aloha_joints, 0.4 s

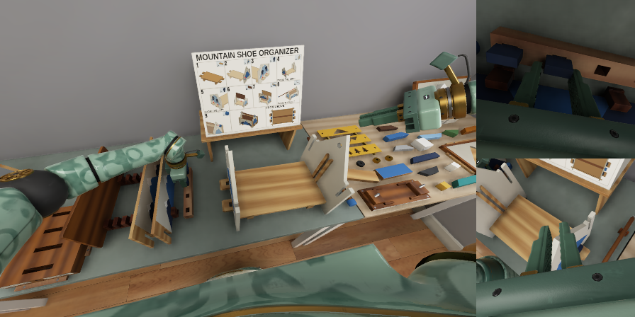R joints 34 116 -45 116 -35 44 -81, 398 -413 361, 54 54 -65, 71 -71 0, 12. L joints 72 22 -93 74 -138 91 -60, 504 140 55, 0 7 -100, -100 0 0, 34. Torso joints 377. Base. Camera 127 -15 628, 61 -12 -78, -19 -98 0
[1.254, 0.390, -1.632, 1.298, -2.400, 1.586, -1.056, 0.31, 0.596, 2.029, -0.782, 2.028, -0.617, 0.762, -1.422, 0.11, 0.377, 0.000, 0.000, 0.000]

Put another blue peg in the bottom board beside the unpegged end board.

[1.251, 0.388, -1.632, 1.293, -2.400, 1.583, -1.057, 0.29, 0.594, 2.028, -0.780, 2.027, -0.618, 0.762, -1.421, 0.10, 0.377, 0.000, 0.000, 0.000]
